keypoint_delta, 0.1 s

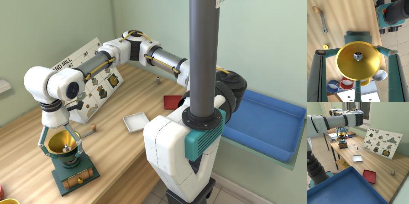R -303 644 546, 0 100 0, 10 0 -99, 68, tips 0 -39 199, 35 20 199, -36 21 199. Base. Camera 788, 0 61 79, 100 0 0

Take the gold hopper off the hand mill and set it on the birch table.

R502447502501500486498500516t500515497i478487495m521488495 B500500500
